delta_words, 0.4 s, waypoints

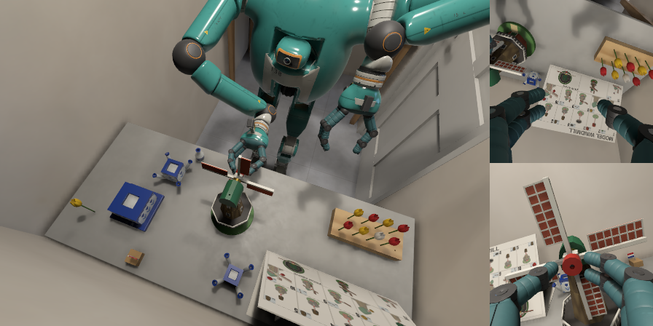R 12 626 302, -34 -9 -94, -92 23 32, 31, tips 0 -25 145, 12 23 147, -12 23 147. L 256 499 309, -13 84 -53, 99 9 -11, 63, tips 0 41 145, 12 -40 147, -12 -40 147. Base. Camera 832, 3 89 46, 100 -3 0

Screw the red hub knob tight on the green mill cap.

R near 1 tipaway 0 close 9t500505500i500495500m500495500 L right 0 open 1t500500500i500500500m500500500 B500500500
